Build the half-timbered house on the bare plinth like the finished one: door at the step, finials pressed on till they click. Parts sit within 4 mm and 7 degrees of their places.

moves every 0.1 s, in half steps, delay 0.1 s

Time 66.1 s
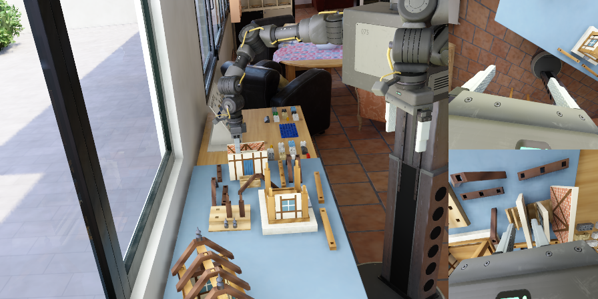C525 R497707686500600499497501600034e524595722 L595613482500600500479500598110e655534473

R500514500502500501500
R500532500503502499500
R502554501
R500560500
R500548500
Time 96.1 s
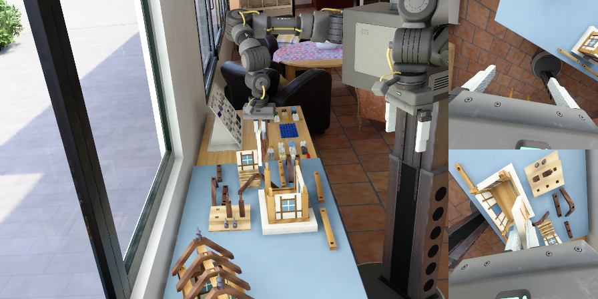C525 R520666619500600500402499521012e509571672 L595613482500600500479500598110e655534473

R517536442500476500500
R511554463500484500500
R505562483
R500552494500498500500
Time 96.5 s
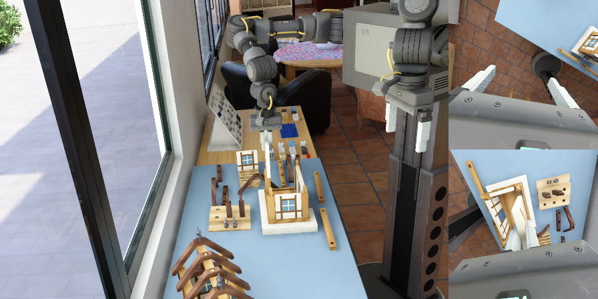C525 R524673606500600500400500503012e509576658 L595613481500600500479500598110e655534473

R498534499e498534495
R501516503e499522502
hold
hold
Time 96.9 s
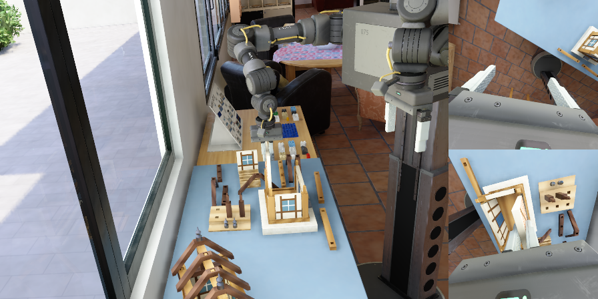C525 R524681605500600500400500502012e509583657 L595613482500600500479500598110e655534473

R500500500
hold
hold
hold
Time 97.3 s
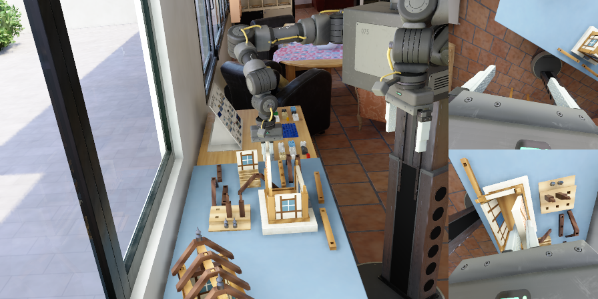C525 R524681605500600500400500502012e509583657 L595613482500600500479500598110e655534473

hold
R502502501
R502508501
R500520500
R500532500
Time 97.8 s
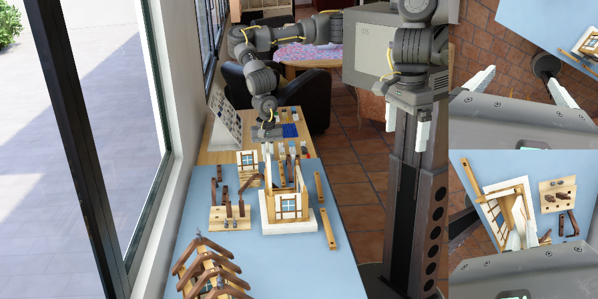C525 R524682605500600500400500502012e509584657 L595613482500600500479500598110e655534473

R500550500
R499562502
R501568503
R500568500
